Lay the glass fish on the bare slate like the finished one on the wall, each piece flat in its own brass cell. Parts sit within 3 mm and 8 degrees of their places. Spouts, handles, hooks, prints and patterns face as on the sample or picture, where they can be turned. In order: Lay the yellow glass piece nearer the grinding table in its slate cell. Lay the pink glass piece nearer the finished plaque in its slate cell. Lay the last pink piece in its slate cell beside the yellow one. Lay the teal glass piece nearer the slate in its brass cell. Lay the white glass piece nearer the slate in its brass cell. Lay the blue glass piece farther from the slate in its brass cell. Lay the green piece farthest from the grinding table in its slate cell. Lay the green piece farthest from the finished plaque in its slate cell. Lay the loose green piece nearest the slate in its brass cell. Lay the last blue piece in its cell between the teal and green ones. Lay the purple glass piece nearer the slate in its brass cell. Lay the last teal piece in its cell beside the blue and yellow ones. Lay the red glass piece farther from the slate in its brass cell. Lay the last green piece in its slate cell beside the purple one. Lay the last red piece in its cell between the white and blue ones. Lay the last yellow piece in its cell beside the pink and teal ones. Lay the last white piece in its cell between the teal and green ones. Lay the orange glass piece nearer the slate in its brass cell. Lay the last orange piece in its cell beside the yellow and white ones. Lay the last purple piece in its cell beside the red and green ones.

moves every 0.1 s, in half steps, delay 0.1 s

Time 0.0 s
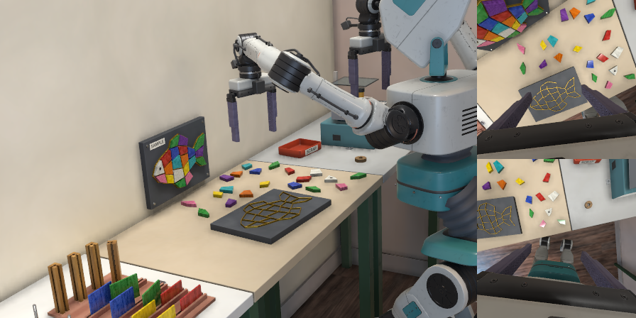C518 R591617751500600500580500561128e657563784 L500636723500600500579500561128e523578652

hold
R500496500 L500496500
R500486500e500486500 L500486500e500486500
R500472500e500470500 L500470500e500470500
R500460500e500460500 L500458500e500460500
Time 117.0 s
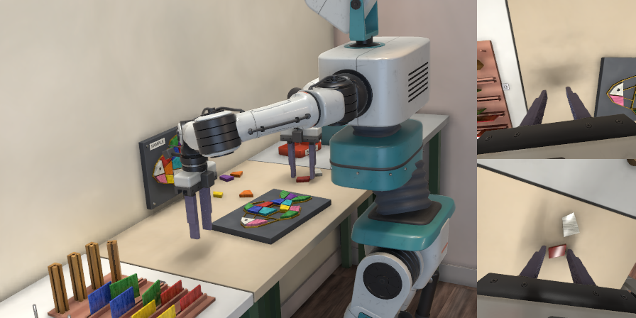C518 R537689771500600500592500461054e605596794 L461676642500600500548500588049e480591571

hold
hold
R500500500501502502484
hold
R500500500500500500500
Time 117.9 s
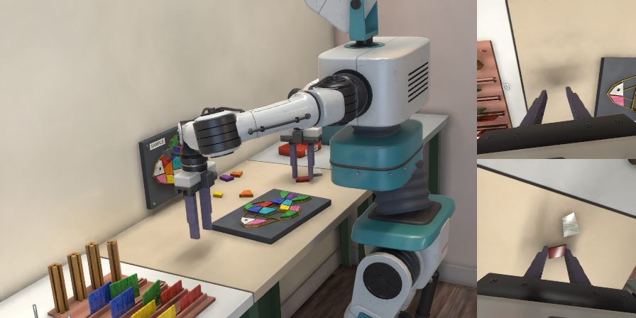C518 R537689772500600500592500461043e605597794 L461676642500600500548500588049e480591571

R499478498500500500494
R494464490500496500500
R487456478502490499500
R475460457502480499500
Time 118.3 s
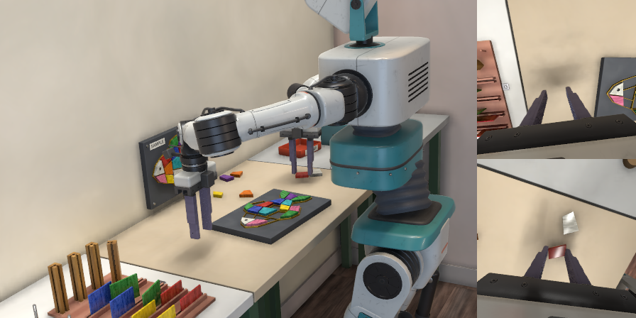C518 R535682768500600501594500466043e604595795 L461676642500600500548500588049e480591571

R464472435500470500500
R454486418500462500500e422496490
R449496405500458500500e403498481
R444500401498456501500
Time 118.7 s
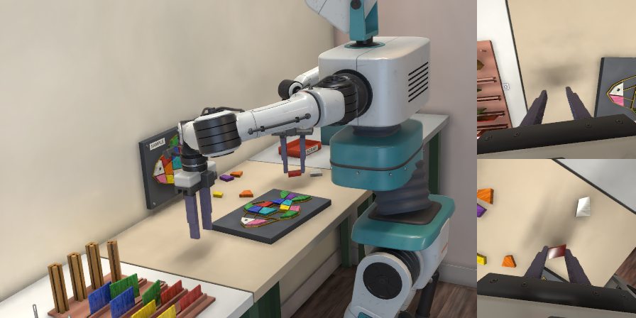C518 R527679752500600501599500490043e588594792 L461676642500600500548500588049e480591571

R444500401498454501500
R446500400498454501500
R445500398498454501500
R443500399500454500500
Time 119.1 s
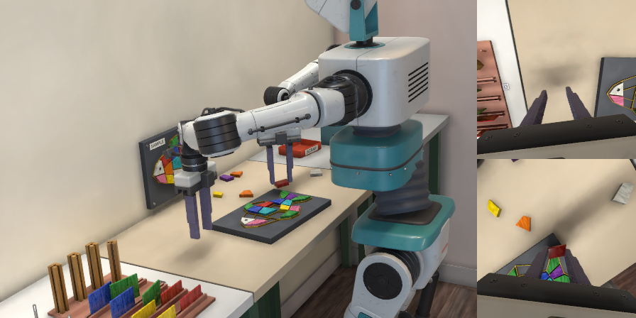C518 R513679727500600500596500529043e566596783 L461676642500600500548500588049e480591571

R443498399500454500500
R445498398498456501500
R445500398499456503500e427502423
R446500404499456503500e434500420
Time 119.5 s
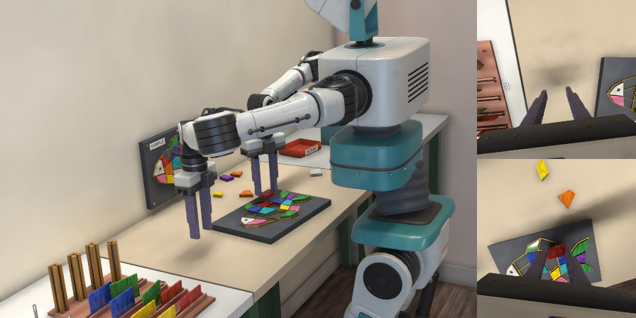C518 R501679705500600500580500559043e547597766 L461676642500600500548500588049e480591571

R451500413499460503500e444502421
R459500427498466501500
R468502442498474501500
R478504462498482501500
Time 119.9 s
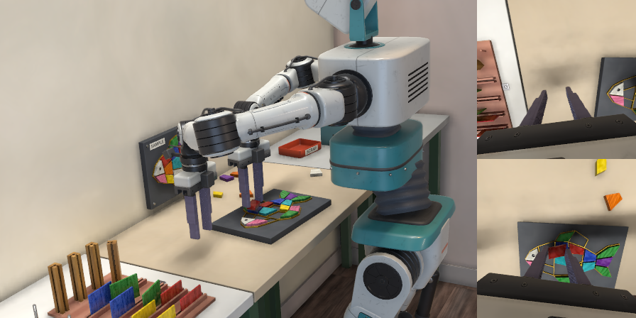C518 R493679692500600500566500575043e538598751 L461676642500600500548500588049e480591571

R487506478499490503500
R493506488501496502500
R495506496500498500500
R497506499
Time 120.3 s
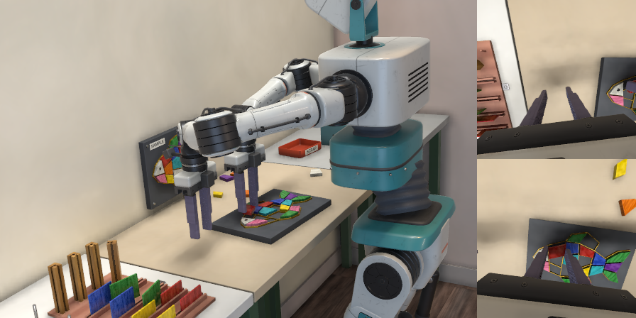C518 R491681688500600500561500579043e536599748 L461676642500600500548500588049e480591571

R500504500
hold
hold
R500502500
hold
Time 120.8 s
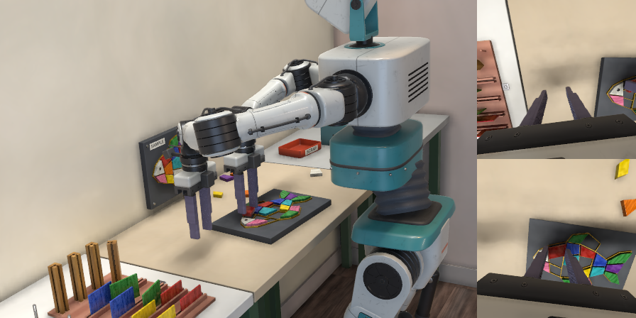C518 R491681688500600500562501579043e536599748 L461676642500600500548500588049e480591571

hold
hold
R500504500
R500508500502500499500
R500512500
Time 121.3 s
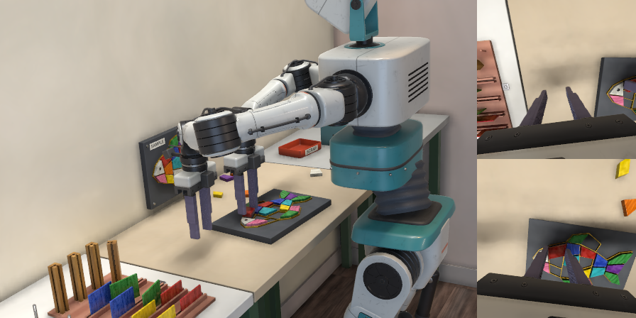C518 R491682688500600500562500579043e536600747 L461676642500600500548500588049e480591571

R500512500
R501508502
R499504503
hold
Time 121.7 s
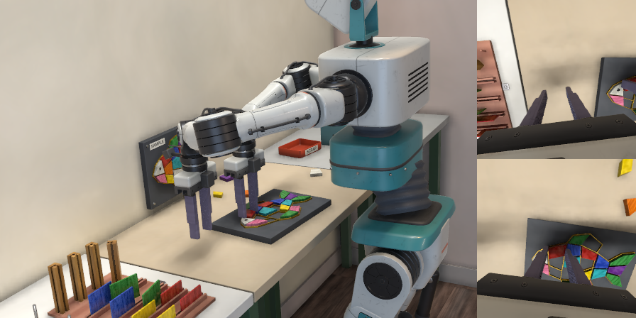C518 R491684688500600500562500579043e536600747 L461676642500600500548500588049e480591571

hold
hold
R500500500500500500517 L500500500500502500485
hold
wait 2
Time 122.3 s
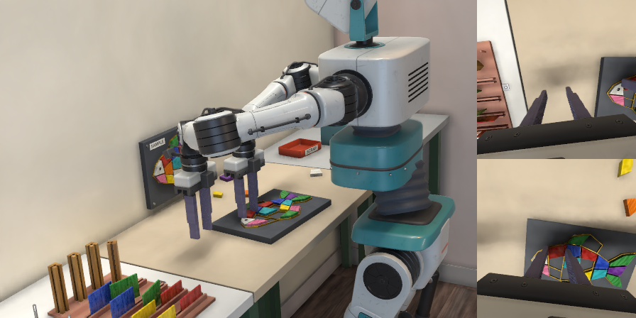C518 R491684688500600500562500579052e536601747 L461676642500600500548500588049e480591571

hold
hold
R500496500
R500492500 L501500502
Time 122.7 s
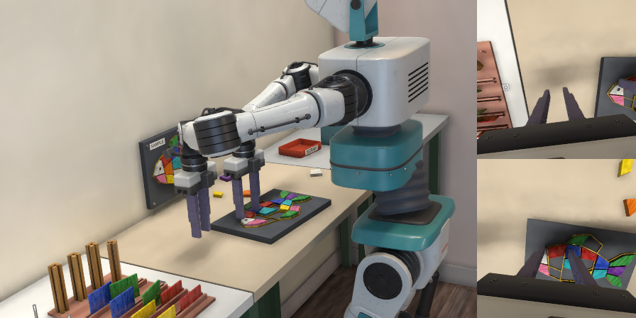C518 R491684688500600500562500579060e536600747 L461676642500600500548500587034e480591571

R506486510500506500500 L502500511
R516482523500516500500 L502500527501500502500
R528484544500530500500 L503502549502498503500
R541490566500544500500 L506502573502500503500
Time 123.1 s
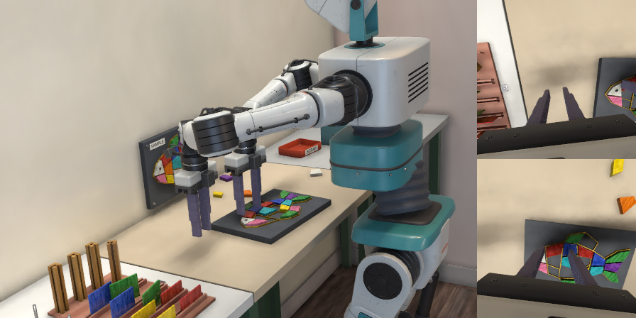C518 R493681692500600500568500573060e538598753 L461676646499600500548500588034e478592576

R552496585499558498500 L505502592503500505500
R561498599499566498500 L505502606503500505500
R564500604499570498500 L508504612503500505500
R565500603500570500500 L510504615504500507500
